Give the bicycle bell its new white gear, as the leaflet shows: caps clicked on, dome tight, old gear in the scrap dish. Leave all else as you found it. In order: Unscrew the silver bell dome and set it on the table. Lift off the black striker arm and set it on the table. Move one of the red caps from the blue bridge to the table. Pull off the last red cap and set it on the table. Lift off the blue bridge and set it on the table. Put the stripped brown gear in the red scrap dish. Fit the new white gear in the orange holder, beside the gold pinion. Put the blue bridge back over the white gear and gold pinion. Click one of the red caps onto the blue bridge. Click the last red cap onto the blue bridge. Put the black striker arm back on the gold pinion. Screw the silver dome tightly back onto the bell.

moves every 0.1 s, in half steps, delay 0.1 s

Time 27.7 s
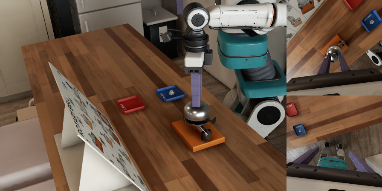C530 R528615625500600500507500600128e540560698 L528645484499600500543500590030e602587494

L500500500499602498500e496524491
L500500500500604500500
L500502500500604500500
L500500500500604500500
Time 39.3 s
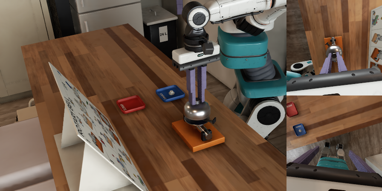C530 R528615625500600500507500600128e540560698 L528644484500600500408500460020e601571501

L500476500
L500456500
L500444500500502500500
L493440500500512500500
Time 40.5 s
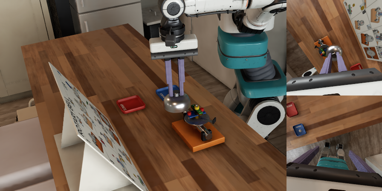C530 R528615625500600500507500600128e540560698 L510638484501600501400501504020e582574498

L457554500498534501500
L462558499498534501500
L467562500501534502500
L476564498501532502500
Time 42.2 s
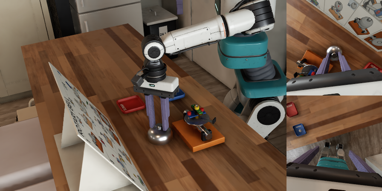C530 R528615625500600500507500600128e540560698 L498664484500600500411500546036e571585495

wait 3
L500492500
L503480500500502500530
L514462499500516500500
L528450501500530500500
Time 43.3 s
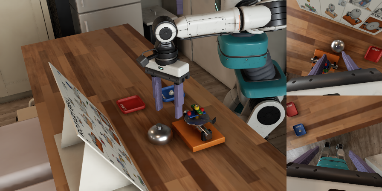C530 R528615625500600500507500600128e540560698 L509650484499600500431499572066e584584493

L560466502499538498500
L561468501500536497500
L560478500500536497500
L558490501502534499500
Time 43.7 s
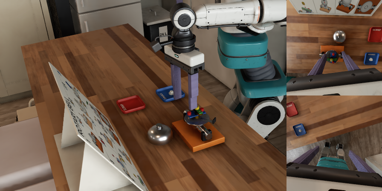C530 R528615625500600500507500600128e540560698 L522643484500600500454500589066e597581495

L540506503502522499500
L518516501
L506514501500502497500
hold
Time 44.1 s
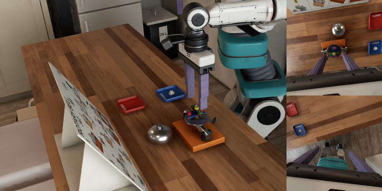C530 R528615625500600500507500600128e540560698 L528645484500600500463500593066e602581496

L500500500500500500500
hold
hold
L499512498
L500526497
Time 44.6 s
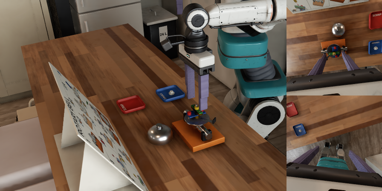C530 R528615625500600500507500600128e540560698 L528646484500600500463500593066e602581496

L500534500
L500532500
L500524500
L500514500
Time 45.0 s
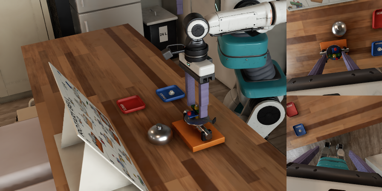C530 R528615625500600500507500600128e540560698 L528653484500600500463500593066e602582495

hold
hold
L500500500500500500483
hold
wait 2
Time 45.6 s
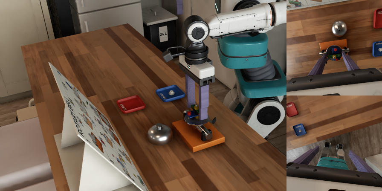C530 R528615625500600500507500600128e540560698 L528653484500600500463500593057e602582495

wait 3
L500500500500500500494
hold
hold
L500486500
L500472500
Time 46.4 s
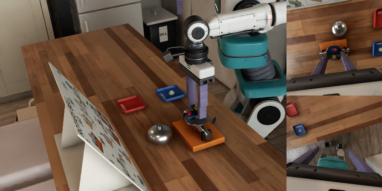C530 R528615625500600500507500600128e540560698 L528653484500600500463500593053e602582496

L500454500
L501442502
L506450508
L513468518
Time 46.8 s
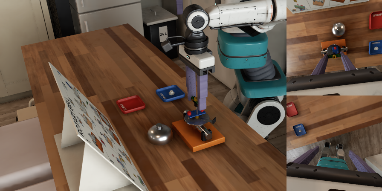C530 R528615625500600500507500600128e540560698 L528643484500600500463500593053e602580497

L527502532
L538536544
L540560550
L540570550
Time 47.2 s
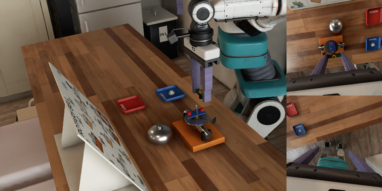C530 R528615625500600500507500600128e540560698 L534646492500600500463500593053e610578500

L537576545
L533580540
L523576527
L513566518
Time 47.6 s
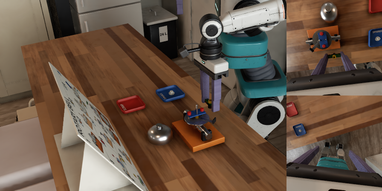C530 R528615625500600500507500600128e540560698 L542663501500600500463500593053e615579501

L506550508
L501532502
L500516500
L500508500
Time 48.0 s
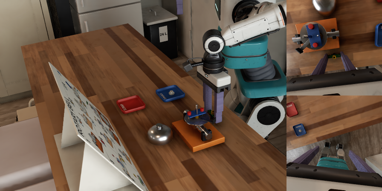C530 R528615625500600500507500600128e540560698 L543673503500600501463500593053e614580500

L500504500
hold
hold
L500502500500500500513
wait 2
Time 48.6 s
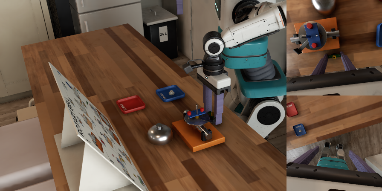C530 R528615625500600500507500600128e540560698 L543673503500600500463500593053e614580500

hold
hold
hold
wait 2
L500472500e510502503
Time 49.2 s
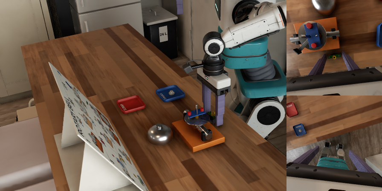C530 R528615625500600500507500600128e540560698 L543673503500600500463500593066e614580500

L498442497500500500460e516500508
L488420484500500500460
L478410471500500500460
L469416459
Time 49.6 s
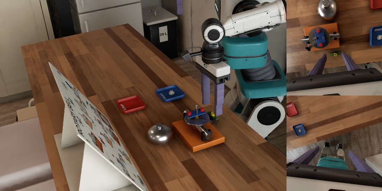C530 R528615625500600500507500600128e540560698 L541657500499600500463500593066e615579501

L463432448
L463456451500500500477
L469482459
L481504475
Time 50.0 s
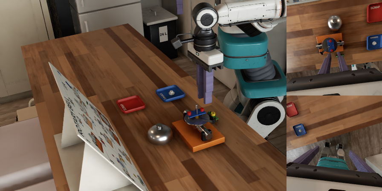C530 R528615625500600500507500600128e540560698 L533647489500600501463499593024e608580498

L493516488499500498500
L498514497
hold
hold
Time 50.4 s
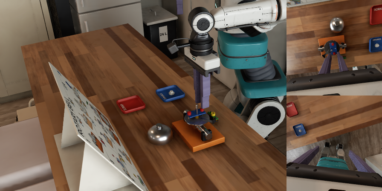C530 R528615625500600500507500600128e540560698 L532649488500600500464500593024e607580498

hold
hold
L500514500
L500526500
L499524498
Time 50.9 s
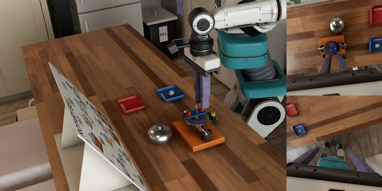C530 R528615625500600500507500600128e540560698 L532651488500600500463500593024e607581497

L500516500
hold
L500502500
hold
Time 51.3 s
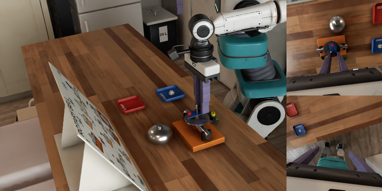C530 R528615625500600500507500600128e540560698 L532654488500600500463500593024e606581497

L500500500500500500476
hold
hold
hold
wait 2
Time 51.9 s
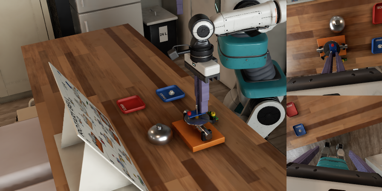C530 R528615625500600500507500600128e540560698 L532654488500600500463500593011e606581497

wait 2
L500484500
L502470499
L510464500
L522472499
